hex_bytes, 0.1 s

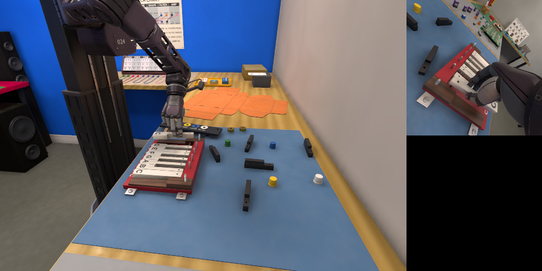R -85 310 628, 0 100 0, -13 0 -99, 8, tips 13 28 104, 21 48 105, 5 49 105, -9 35 48, -18 34 44. Base. Camera 374, -1 46 89, 100 2 0

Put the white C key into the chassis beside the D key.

800800800800800800FFF800800800800800800800800800800800800800800800800800800
